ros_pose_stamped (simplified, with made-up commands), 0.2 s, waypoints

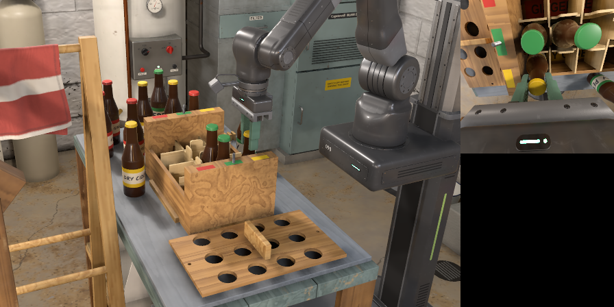R 490 54 191, 0 0 -100, 0 -100 0, 30. Base. Camera 1050 1099 741, -39 -81 -44, -90 43 3
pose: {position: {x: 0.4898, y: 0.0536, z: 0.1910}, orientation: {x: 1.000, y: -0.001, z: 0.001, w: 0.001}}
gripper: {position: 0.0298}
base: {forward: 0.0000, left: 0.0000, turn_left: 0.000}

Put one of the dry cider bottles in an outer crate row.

pose: {position: {x: 0.4896, y: 0.0534, z: 0.1904}, orientation: {x: 1.000, y: 0.000, z: -0.002, w: -0.001}}
gripper: {position: 0.0477}
